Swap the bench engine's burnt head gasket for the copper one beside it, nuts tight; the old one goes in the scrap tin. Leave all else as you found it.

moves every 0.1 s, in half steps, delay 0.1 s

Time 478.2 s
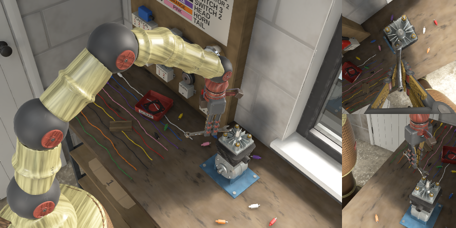C547 R539757469500600500520500402013e471628416

R469514485
R482520491498500501500
R493524498
R498516501
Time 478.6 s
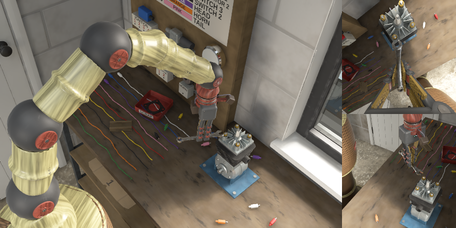C547 R533761467500600500519500402013e469628415

hold
hold
hold
hold
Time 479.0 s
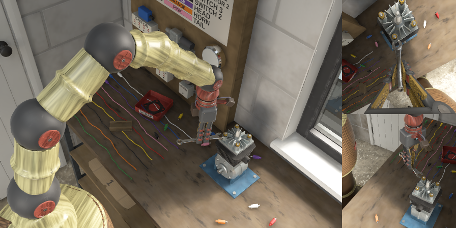C547 R533764467500600499519500402013e469629416

hold
hold
hold
hold
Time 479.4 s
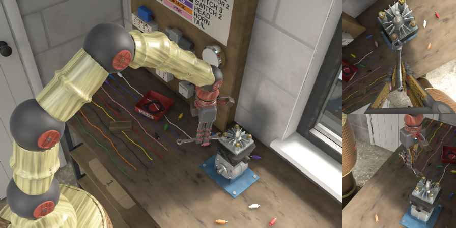C547 R533764467500600500519500402013e470629416

R502494499
R507494502502500499500
R510496503
R507498502
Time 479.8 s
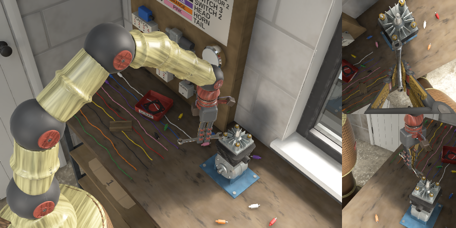C547 R534763467500600500519500402013e470629416

R505496502
R508494504
R508496504
R505498502
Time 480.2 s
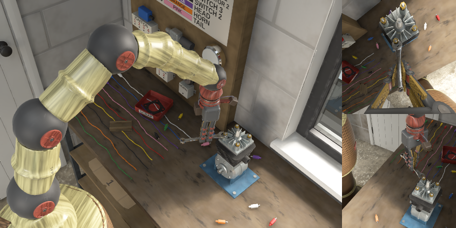C547 R537763468500600500519500402013e471630417

R505498502
hold
R500496500
hold
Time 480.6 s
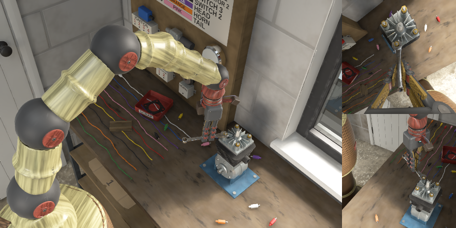C547 R538764469500600500519500402013e472631417

hold
R495496510500520500500
R495496523500538500500
R495496529500544500500
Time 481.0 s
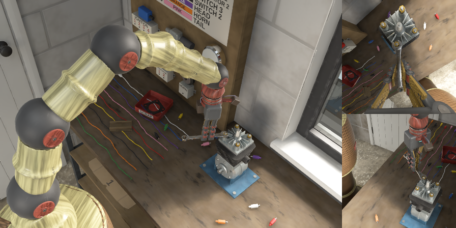C547 R538764472500600500505500400013e473632419

R498494530503544501500
R502494529504544501500
R504494530504546499500
R507494532504546499500
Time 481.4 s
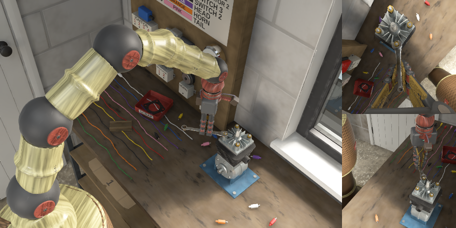C547 R538764477500600499476499403013e473633421

R509494533506546498500
R513494531506546498500
R517492530506546498500
R519492530506546498500
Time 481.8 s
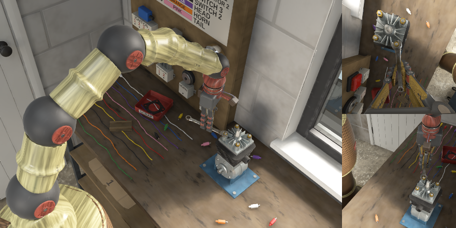C547 R540764482500600500445500416013e475636425

R522492528505546496500
R526492527505546496500
R527492524505548496500
R531492523505548496500
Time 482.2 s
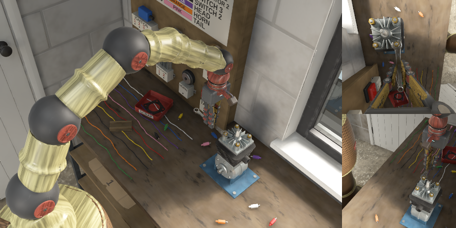C547 R544764487500600500421500439013e477639428

R532492521505548496500
R536492517504546494500
R537490515504548494500
R540490512504548494500
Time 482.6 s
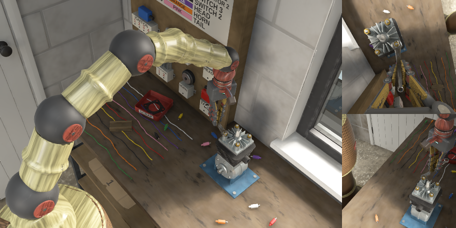C547 R550764490500600499404500473014e482644430

R541490509504548492500
R544492504504548492500
R544492500502550493500
R546492497502550493500
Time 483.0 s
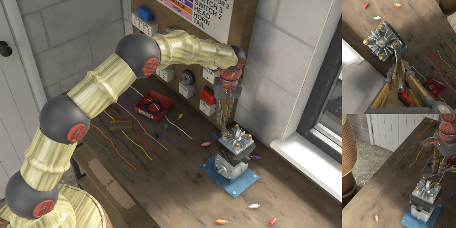C547 R555764491500600499400500501014e484646431

R544492493502546493500
R535492492502532493500
hold
hold
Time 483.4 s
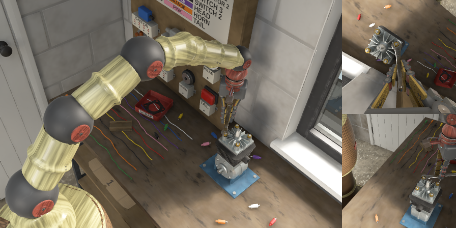C547 R559764491500600499403500525014e487648431

hold
R515492495501504496500
R511494496501500496500
R506494498501498497500
R501494497502498499500
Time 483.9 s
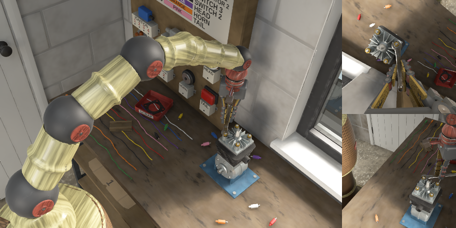C547 R559764491500600499403501525014e487648431

R499496498502496499500
R495496498502494499500
R492496501502492499500
R491496505502490499500
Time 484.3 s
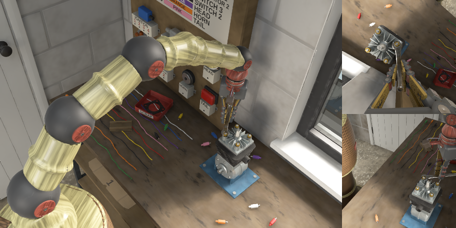C547 R559764491500600500403500523013e486648431

R492496509500496500500
R496496512
R495496516
R493494517502498499500
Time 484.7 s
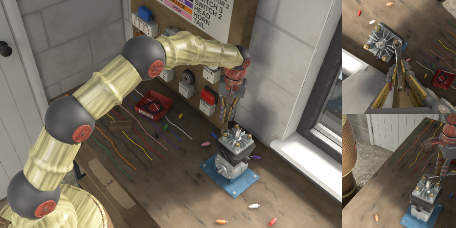C547 R558764493500600500402500519013e486648432

R485492512502488499500
R475492507500476500500
R461494498499456498500
R450496490499438498500
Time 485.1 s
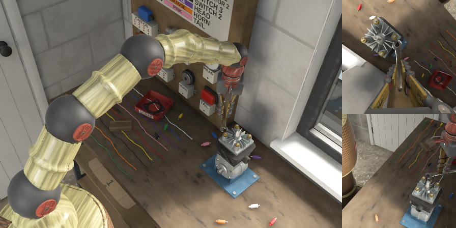C547 R556763496500600500401500510013e484648433

R440496478500426500500
R440494472500420500500
R446494466500424500500
R458496464500432500500
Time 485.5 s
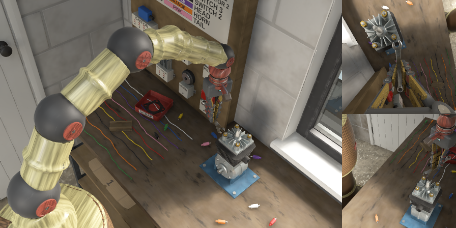C547 R544763493501600500409501458013e477641430

R471496470500448500500
R482496479500466500500
R490496489498484501500
hold
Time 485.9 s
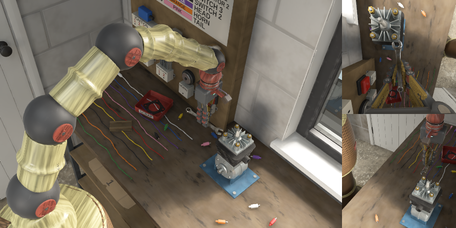C547 R537763487501600501433501426013e473636426

hold
R497496499
hold
hold
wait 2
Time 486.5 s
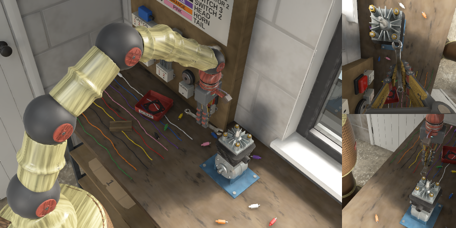C547 R537763487500600500434500424013e473636426

R503496497
R507496496500502500500
R508496493
R508496493
R506496494
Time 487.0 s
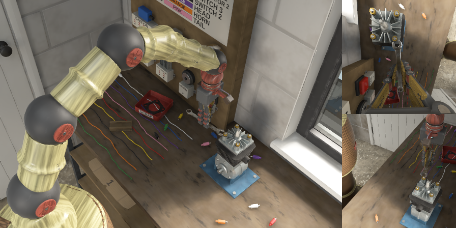C547 R539763486500600500434500425013e474636426

R510496492
R512498492
R508498493
R504498494
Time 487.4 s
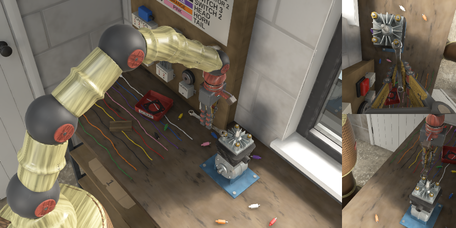C547 R541763485500600500434500425013e475637426

hold
R497496499
hold
hold
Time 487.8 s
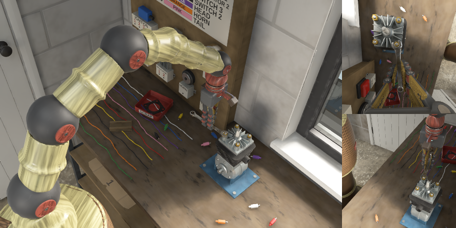C547 R542764484500600500434500425013e476637426

R506494504502512499500
R513492513504524499500
R517492518503530497500
R525490523504536494500
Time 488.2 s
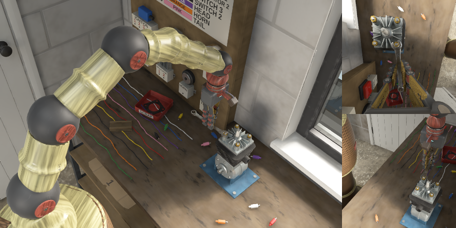C547 R543764485499600500429499429014e477638426

R531490529506536494500
R535488528508534491500
R529488522506524492500
hold
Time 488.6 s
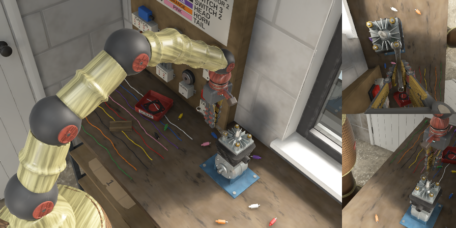C547 R545764487500600500416500446014e479641429

R519488512
hold
R519488512506508492500
R522488514506512494500
R524488515506514494500
